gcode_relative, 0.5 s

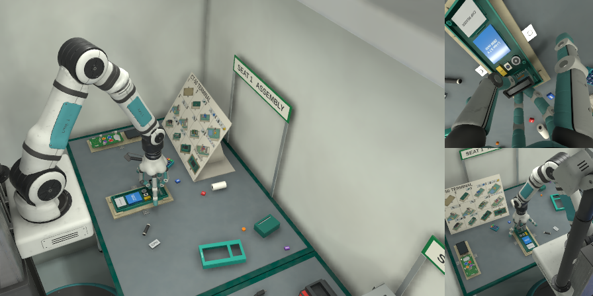R 441 136 62, -1 0 -100, 100 0 -1, 16, tips 0 -17 147, 94 -30 144, 9 12 147, -9 12 147, -95 -31 143. Base. Camera 85 -924 1182, 40 66 -64, 88 -47 7

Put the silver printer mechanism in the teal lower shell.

G91 G1 X0.8 Y-0.1 Z-11.1 A0.1 B0.3 C0.0 S0.8
